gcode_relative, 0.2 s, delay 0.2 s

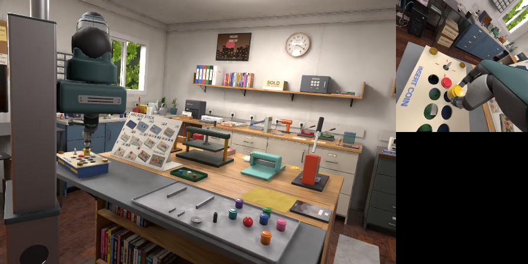R 163 502 108, 0 0 -100, 23 97 0, 16, tips 15 24 124, 15 67 125, 7 45 63. Base. Camera -138 -836 452, 58 80 -16, 82 -57 9

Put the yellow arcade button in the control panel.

G91 G1 X-0.2 Y-0.5 Z-6.2 A0.0 B0.0 C0.0 S1.2
